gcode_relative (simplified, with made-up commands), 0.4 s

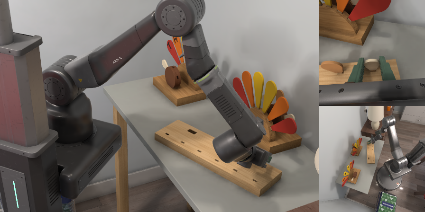R 230 -570 67, 77 -28 -58, -34 -94 0, 31. Base. Camera -984 -744 934, 79 34 -51, 40 -92 1

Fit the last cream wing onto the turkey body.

G91 G1 X0.3 Y-0.3 Z13.7 A0.0 B0.0 C0.0 S0.0
